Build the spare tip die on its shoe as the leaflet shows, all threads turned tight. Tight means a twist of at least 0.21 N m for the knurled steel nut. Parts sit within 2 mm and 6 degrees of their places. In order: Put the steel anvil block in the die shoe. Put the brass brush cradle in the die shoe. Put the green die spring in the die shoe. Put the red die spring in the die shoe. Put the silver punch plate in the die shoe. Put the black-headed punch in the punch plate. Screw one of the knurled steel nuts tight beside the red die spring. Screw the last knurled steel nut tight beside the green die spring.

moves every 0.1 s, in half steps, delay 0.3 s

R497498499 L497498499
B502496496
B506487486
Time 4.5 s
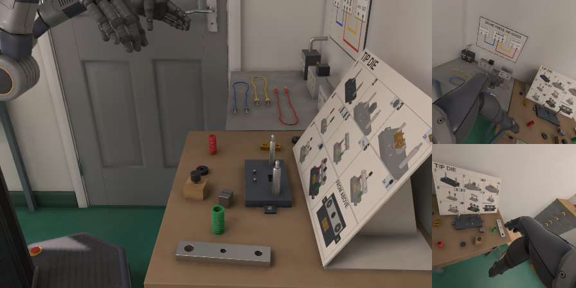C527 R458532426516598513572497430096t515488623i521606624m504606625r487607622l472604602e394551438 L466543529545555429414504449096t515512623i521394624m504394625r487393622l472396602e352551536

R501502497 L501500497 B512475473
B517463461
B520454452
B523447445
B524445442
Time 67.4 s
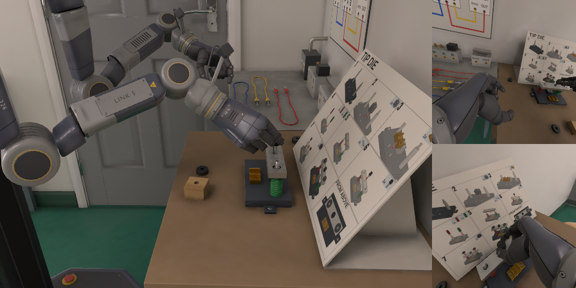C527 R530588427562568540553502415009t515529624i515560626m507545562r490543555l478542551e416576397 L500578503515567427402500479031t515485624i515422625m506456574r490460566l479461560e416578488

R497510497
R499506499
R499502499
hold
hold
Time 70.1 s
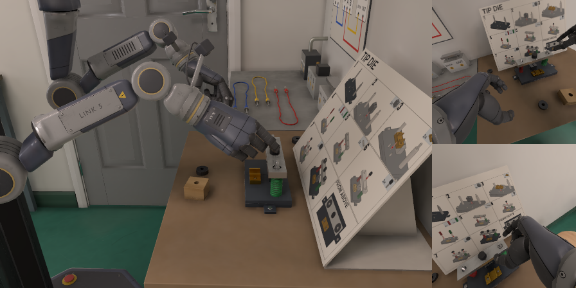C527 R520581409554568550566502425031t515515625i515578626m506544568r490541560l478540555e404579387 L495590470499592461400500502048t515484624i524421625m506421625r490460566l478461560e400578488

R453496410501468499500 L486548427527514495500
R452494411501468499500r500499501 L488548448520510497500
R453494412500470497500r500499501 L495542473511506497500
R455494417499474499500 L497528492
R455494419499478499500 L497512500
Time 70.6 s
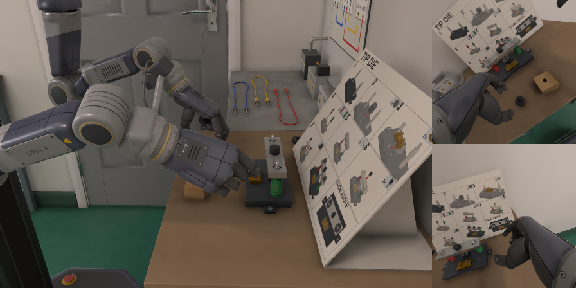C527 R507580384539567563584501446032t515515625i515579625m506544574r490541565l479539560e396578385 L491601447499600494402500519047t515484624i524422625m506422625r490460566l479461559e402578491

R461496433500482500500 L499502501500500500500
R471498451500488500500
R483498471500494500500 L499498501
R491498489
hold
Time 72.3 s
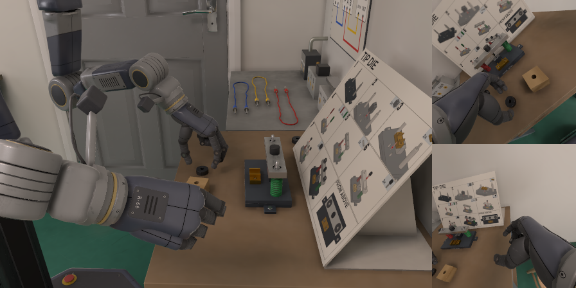C527 R493579358523567571595500469032t515515625i515579625m506544574r490540566l479539560e415578385 L490608443500600500402500521048t515484624i524422625m506421625r490460566l479461559e402578491

L499516504t500496500i500505500m500504500
L497514503t500497500i500504500m500504500
L499510501501500499500t500497500i500505500m500504500
L499508501t500497500i500504500m500504500
Lt500496500i500504500m500504500
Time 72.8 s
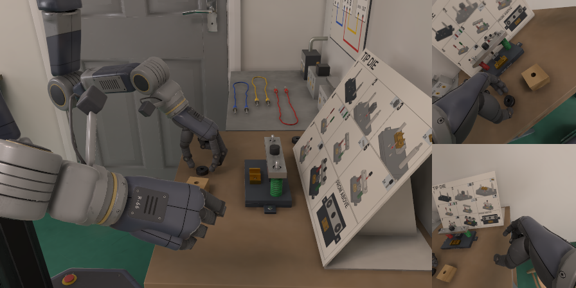C527 R493579358523567571595500469032t515515625i515579625m506544574r490540566l479539560e415578385 L490611444500600500402500522036t515479624i524429625m506427625r490460566l479461559e401578492

Li500505500m500504500
Lt500496500i501500500m500504500
Lt500501500i500499500m500504501
Lm500504501
Lt500498500i499501500m501500500
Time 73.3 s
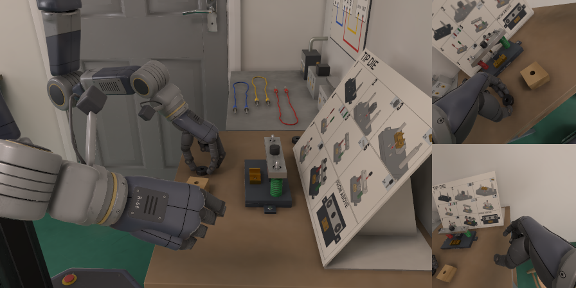C527 R493579358523567571595500469032t515515625i515579625m506544574r490540566l479539560e415578385 L490612444500600501402500522027t515475624i524434626m506433625r490460566l479461559e400578492

Lt500493499i499504499m500501499r500500499
Lr500500497l500500497
Lt500493499i500504499m500503499
Lt501493498i500504499m500503498r500500497
Lt501492498r500500497l501499498
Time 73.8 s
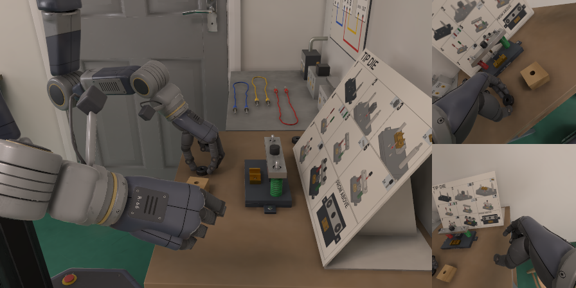C527 R493579358523567571595500469032t515515625i515579625m506544574r490540566l479539560e415578385 L490612444500600501402500522025t515474624i523434625m506435625r490460566l479461559e400578492

Li499505499m500504499l501499498
Lt501492498i499506499r500500497l501499498
Ll500500498
Lt501491499r500499497l500500498
L499496501t501490498l500500498
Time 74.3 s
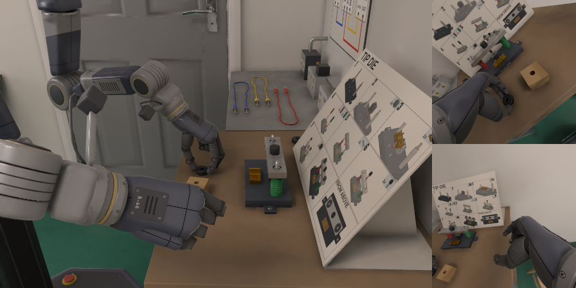C527 R493579358523567571595500469032t515515625i515579625m506544574r490540566l479539560e415578385 L490612444500600501402500522024t515474624i524434625m506436625r490460561l479460555e400578492

L501482501500498500500r500499498l500499498
L508462500500494500500r500499498
L530442500500484500500m500504498
L555430500500472500500t502489497i499507498r500499499l500499499
L575430499500460500500t502488497m500505498r499498499
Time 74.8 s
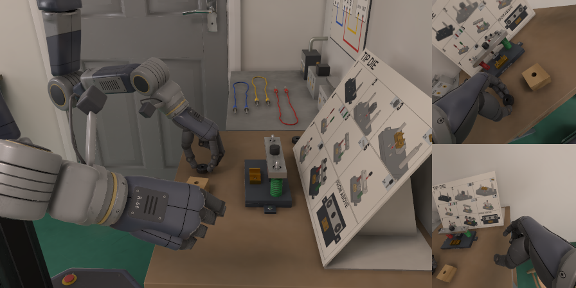C527 R493579358523567571595500469032t515515625i515579625m506544574r490540566l479539560e415578385 L491610444500600501402500520024t515474624i524434626m506436625r490459557l478459552e401578492

L583436499500454500500
L589440498500452500500
L592444501499452499500
L592456501499458499500
L588470500500466500500
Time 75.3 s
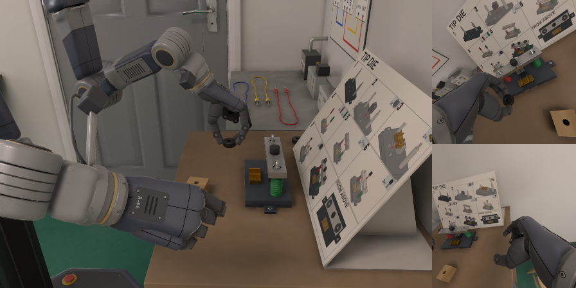C527 R493579358523567571595500469032t515515625i515579625m506544574r490540566l479539560e415578385 L509592444500600501401500487023t515473624i524434626m506437625r490457556l478458551e423577483

L562496501500476500500
L531518502499488499500
L509516503500496497500
L500504503
hold
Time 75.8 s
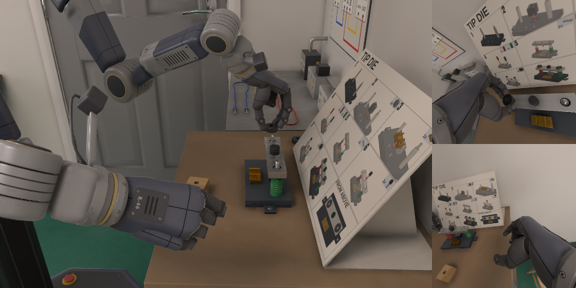C527 R493579358523567571595500469032t515515625i515579625m506544574r490540566l479539560e415578385 L531586443499600500410499456023t516473624i524434626m506437625r490457556l478458551e446566471

hold
hold
Lm500504499
hold
L496498504
L495498506501500501500
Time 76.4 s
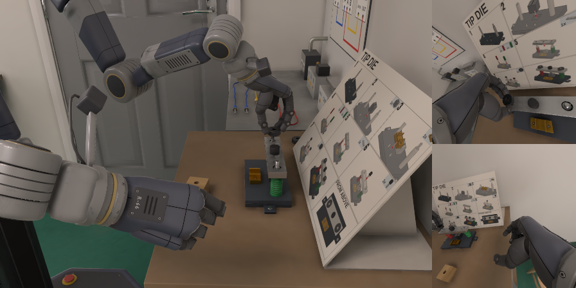C527 R493579358523567571595500469032t515515625i515579625m506544574r490540566l479539560e415578385 L532587443500600500411500455023t516473624i524434626m506437625r490457556l478458551e446566471

L496502504
L499504501
L499506501
L499506501
L499508501
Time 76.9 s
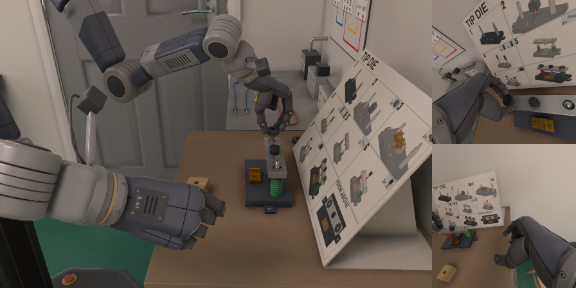C527 R493579358523567571595500469032t515515625i515579625m506544574r490540566l479539560e415578385 L531587444500600501411500455023t516473624i524434626m506436625r490457556l478458551e446566471

L499510501
L499510501
L499508501500502500500
L499504501500516500500
L499504501500536500500
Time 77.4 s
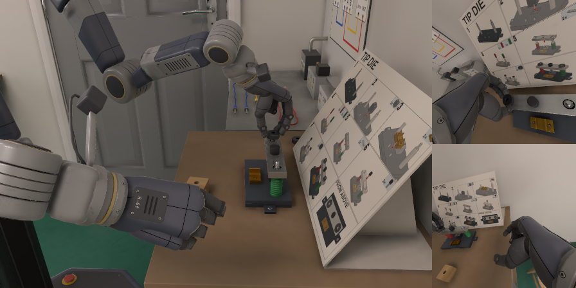C527 R493579358523567571595500469032t515515625i515579625m506544574r490540566l479539560e415578385 L531590444500600501411500455023t515473624i524434626m506436625r490457556l478458551e445566472

L499504501499560501500
L499504501499580501500
L499498501501478499500
hold
Lm499502499
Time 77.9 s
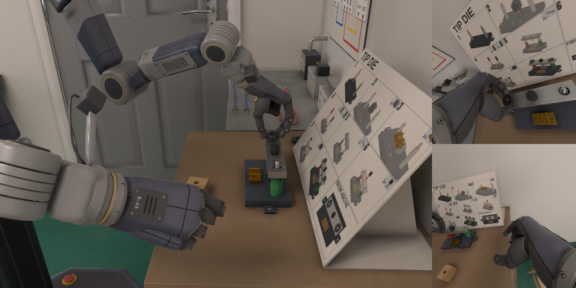C527 R492579358523567571595500469032t515515625i515579625m506544574r490540566l479539560e415578385 L531591444500600501402500480023t516474624i524435625m506437625r490457556l478458551e442569476

hold
hold
hold
L499500501500510500500
L499500501500520500500
